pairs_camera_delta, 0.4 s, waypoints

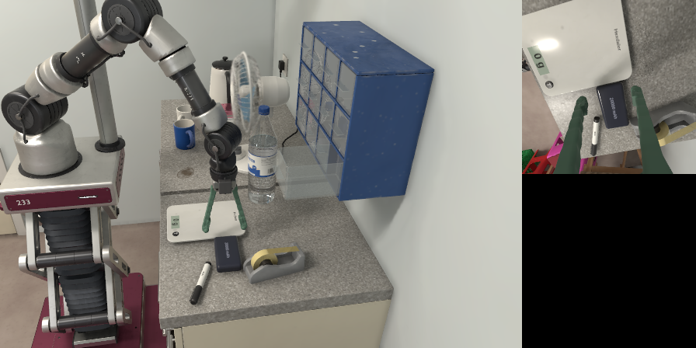R -98 140 1202, -3 85 53, 99 -6 15, 86. Camera 827, 3 -85 -53

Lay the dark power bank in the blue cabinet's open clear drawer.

position x=+1 y=+44 z=+22 rotation rx=+0.3 ry=+0.3 rz=-0.4 grip=-5
